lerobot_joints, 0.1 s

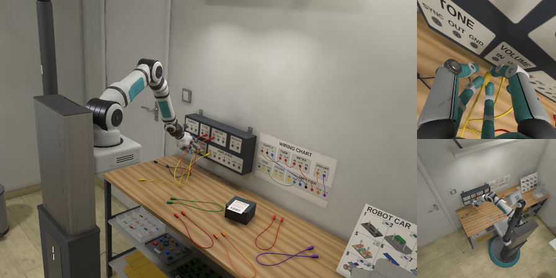R joints -24 62 86 70 -19 60, 757 228 927, 67 -4 -74, -29 -93 -21, 50, tips 0 -36 147, 25 -8 147, 31 42 147, 1 11 145, -8 -11 147. Torso joints 837. Base. Camera -544 -1134 1688, 68 65 -34, 71 -70 9
{"j1.pos": -24.2, "j2.pos": 61.8, "j3.pos": 86.1, "j4.pos": 70.2, "j5.pos": -19.4, "j6.pos": 60.4, "grip.pos": 32, "thumb_x.pos": 0.0, "thumb_y.pos": -36.4, "thumb_z.pos": 146.7, "index_x.pos": 25.2, "index_y.pos": -8.1, "index_z.pos": 146.7, "middle_x.pos": 30.8, "middle_y.pos": 42.2, "middle_z.pos": 147.0, "ring_x.pos": 0.6, "ring_y.pos": 10.6, "ring_z.pos": 145.2, "little_x.pos": -7.6, "little_y.pos": -10.7, "little_z.pos": 146.5, "t1.pos": 837.2, "forward.pos": 0.0, "left.pos": 0.0, "turn_left.pos": 0.0}

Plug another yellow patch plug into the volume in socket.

{"j1.pos": -24.1, "j2.pos": 62.3, "j3.pos": 84.9, "j4.pos": 70.0, "j5.pos": -19.6, "j6.pos": 60.4, "grip.pos": 22, "thumb_x.pos": 0.0, "thumb_y.pos": -36.5, "thumb_z.pos": 146.7, "index_x.pos": 25.0, "index_y.pos": -8.2, "index_z.pos": 146.7, "middle_x.pos": 31.1, "middle_y.pos": 42.4, "middle_z.pos": 147.0, "ring_x.pos": -1.7, "ring_y.pos": -0.7, "ring_z.pos": 141.6, "little_x.pos": -1.4, "little_y.pos": 0.8, "little_z.pos": 141.4, "t1.pos": 837.2, "forward.pos": -0.2, "left.pos": -0.1, "turn_left.pos": 0.0}
